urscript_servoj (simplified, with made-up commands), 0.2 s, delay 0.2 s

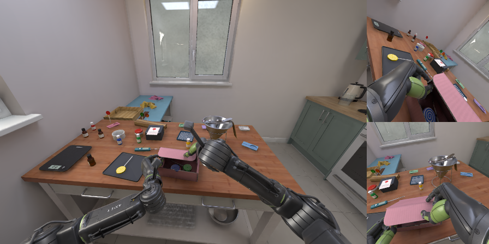R joints 61 18 -55 115 21 -96 110, 529 12 157, 35 57 -74, 86 -52 0, 14, tips 15 26 124, 15 68 125, 6 43 74, -10 40 66, -22 39 59. L joints 39 33 -61 116 -26 -89 154, 561 148 87, 90 -33 -30, -35 -94 -3, 0, tips 15 -39 122, 16 -58 125, 7 -45 63, -10 -43 56, -22 -42 51. Torso joints 318. Base. Camera 113 7 520, 88 6 -47, 7 -100 0
right: servoj([1.0567, 0.3137, -0.9582, 2.0007, 0.3660, -1.6759, 1.9186])
right: rq_move(217)
right: set_thumb([0.015, 0.026, 0.124])
right: set_index([0.015, 0.068, 0.125])
right: set_middle([0.006, 0.043, 0.074])
right: set_ring([-0.010, 0.040, 0.066])
right: set_little([-0.022, 0.039, 0.059])
left: servoj([0.6829, 0.5709, -1.0704, 2.0322, -0.4524, -1.5559, 2.6902])
left: rq_move(255)
left: set_thumb([0.015, -0.039, 0.122])
left: set_index([0.016, -0.058, 0.125])
left: set_middle([0.007, -0.045, 0.063])
left: set_ring([-0.010, -0.043, 0.056])
left: set_little([-0.022, -0.042, 0.051])
set_torso([0.318])
set_base([0.000, 0.000, 0.0000])

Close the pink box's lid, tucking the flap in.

right: servoj([1.0568, 0.3134, -0.9590, 2.0010, 0.3656, -1.6768, 1.9190])
right: set_thumb([0.015, 0.027, 0.124])
left: servoj([0.6393, 0.6337, -1.0689, 2.1656, -0.4710, -1.5980, 2.6504])
left: rq_move(217)
left: set_thumb([0.015, -0.027, 0.124])
left: set_index([0.015, -0.067, 0.125])
left: set_middle([0.006, -0.045, 0.070])
left: set_ring([-0.010, -0.040, 0.064])
left: set_little([-0.021, -0.040, 0.056])
